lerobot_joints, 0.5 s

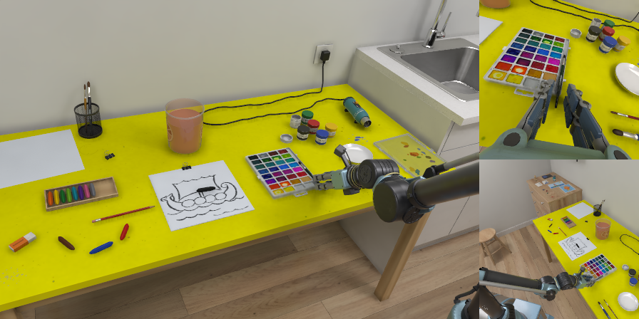R joints -38 3 142 7 43 -10, 699 380 42, 51 52 -68, 71 -70 0, 28. Camera -344 322 861, 76 25 -61, 36 -93 8
{"j1.pos": -38.4, "j2.pos": 2.8, "j3.pos": 141.6, "j4.pos": 7.4, "j5.pos": 42.8, "j6.pos": -10.4, "grip.pos": 23}

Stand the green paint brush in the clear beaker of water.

{"j1.pos": -38.4, "j2.pos": 3.4, "j3.pos": 142.2, "j4.pos": 7.6, "j5.pos": 43.3, "j6.pos": -10.5, "grip.pos": 0}
